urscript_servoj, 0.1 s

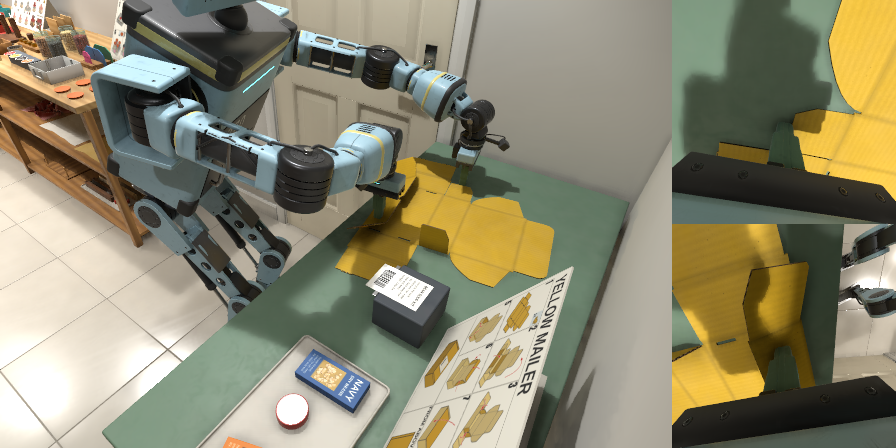R joints 110 16 -100 94 -98 79 1, 473 -25 38, 0 -1 -100, -98 20 -1, 0. L joints 107 15 -96 37 -89 77 -167, 674 228 12, 0 1 -100, -17 -99 -1, 0. Torso joints 402. Base. Camera 625 -886 715, -23 74 -64, 96 29 0
servoj([1.9212, 0.2768, -1.7416, 1.6415, -1.7099, 1.3819, 0.0206]) # right
rq_move(255) # right
servoj([1.8609, 0.2694, -1.6795, 0.6502, -1.5602, 1.3384, -2.9192]) # left
rq_move(255) # left
set_torso([0.402])
set_base([0.000, 0.000, 0.0000])

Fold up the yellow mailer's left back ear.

servoj([1.9065, 0.2776, -1.7503, 1.6307, -1.7103, 1.3746, 0.0110]) # right
servoj([1.8643, 0.2696, -1.6806, 0.6769, -1.5599, 1.3420, -2.8952]) # left
set_base([0.000, 0.000, -0.0001])
